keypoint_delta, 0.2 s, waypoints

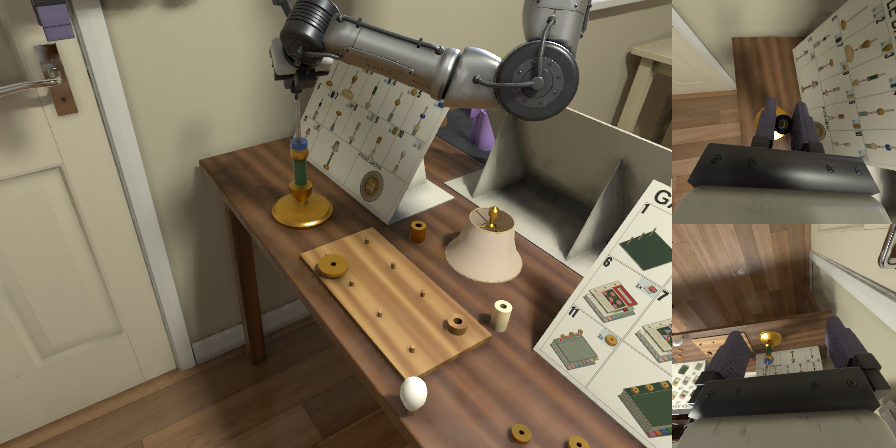R -447 208 817, 0 100 0, -53 0 85, 94. L -75 315 883, -21 67 71, 96 0 29, 21. Base. Camera 615, 0 59 81, 100 0 0

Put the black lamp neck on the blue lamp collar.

R500500500 L501506500496500499504500501
